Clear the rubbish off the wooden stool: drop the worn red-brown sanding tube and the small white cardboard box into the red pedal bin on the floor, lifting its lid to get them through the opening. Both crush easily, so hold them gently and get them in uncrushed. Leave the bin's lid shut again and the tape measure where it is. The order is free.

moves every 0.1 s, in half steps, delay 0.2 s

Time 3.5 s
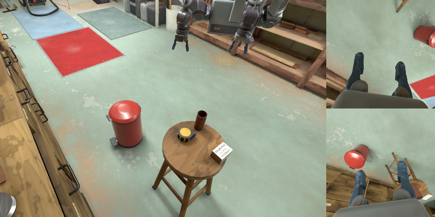C546 R528634503500600500598500481072e510561553 L605622479500600500402500518072e654547513

B468436541
B468437540
B469438539
B470440538
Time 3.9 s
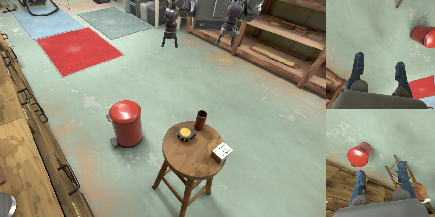C546 R512634511500600500600500494072e487561559 L591622497500600500400500506072e635547537

B471442537
B471444536
B472446534
B474449533
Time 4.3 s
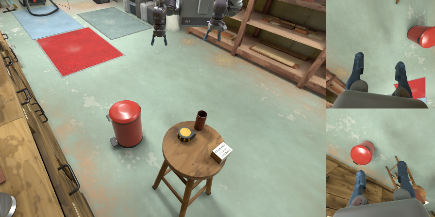C546 R495634516500600500600500506072e466561561 L576622512500600500400500494072e615547557

B475451531
B476454530
B478457528
B479460526
